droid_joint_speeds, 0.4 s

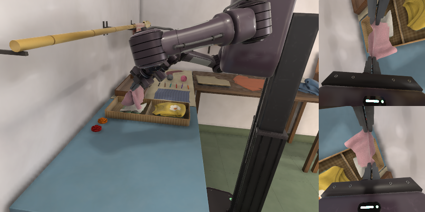R joints 13 35 -32 119 -38 -65 1, 519 -111 207, 66 13 -74, 75 -15 64, 2. L joints 73 33 -93 106 -45 -44 38, 537 -3 207, 60 -27 -76, -75 15 -64, 2. Torso joints 826. Base. Camera 135 897 547, 25 -88 -40, -95 -30 6

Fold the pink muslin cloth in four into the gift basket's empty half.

[0.10, 0.32, -0.07, -0.11, 0.28, 0.46, -0.33, 1.00, -0.02, -0.27, -0.08, -0.18, 0.22, -0.34, 0.09, 0.99, 0.000, 0.000, 0.000, 0.000]
